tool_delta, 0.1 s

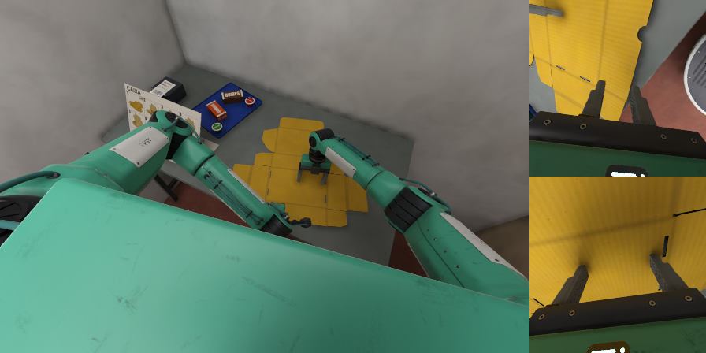R 195 800 434, -4 96 -27, 99 0 -14, 89. L 42 747 261, 7 87 49, -12 50 -86, 36. Base. Camera 817, 0 87 49, 100 0 0

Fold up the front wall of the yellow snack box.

R498502515501498499499 L537512518501501500504 B500500500
